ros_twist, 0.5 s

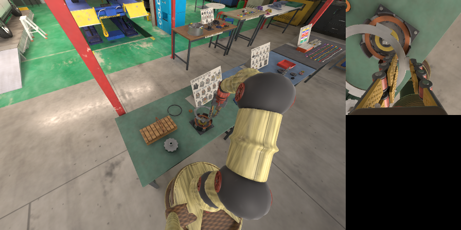R 470 -272 222, 0 -1 -100, -61 -80 1, 22. Base. Camera 47 168 935, 57 -16 -81, -27 -96 0

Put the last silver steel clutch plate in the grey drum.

twist: {linear: {x: 0.010, y: -0.045, z: -0.194}, angular: {x: 0.04, y: 0.02, z: -0.20}}
gripper: {position: 0.000}
cmd_vel: {linear: {x: 0.000, y: 0.000}, angular: {z: 0.000}}
